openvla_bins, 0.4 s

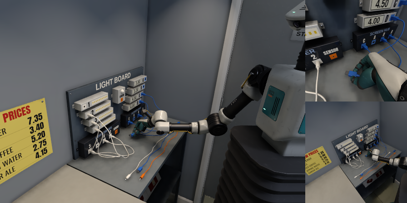R -115 202 1253, -60 79 11, -31 -36 88, 4, tips 15 33 124, 16 58 125, 6 45 62, -10 43 55, -22 42 51. Base. Camera 701, 6 -92 -38

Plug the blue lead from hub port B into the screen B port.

131 117 123 128 131 131 0 129 128 128 128 128 129 128 128 129 128 128 128 128 128 128 128 128 128
